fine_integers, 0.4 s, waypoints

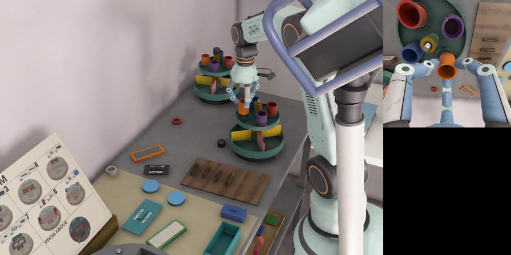R 296 -308 214, -1 0 -100, 54 84 -1, 31, tips 0 -24 146, 20 12 146, -20 11 146. Base. Camera -8 947 1025, 30 -76 -58, -94 -35 -3
29607,-30845,21395,-8738,-30097,48,3112,0,-2440,14583,2016,1164,14613,-2006,1127,14620,0,0,0

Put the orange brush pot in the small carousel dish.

29628,-31562,20569,-8752,-30116,172,1661,0,-1722,14291,892,565,14102,-986,577,14155,-2,-3,1
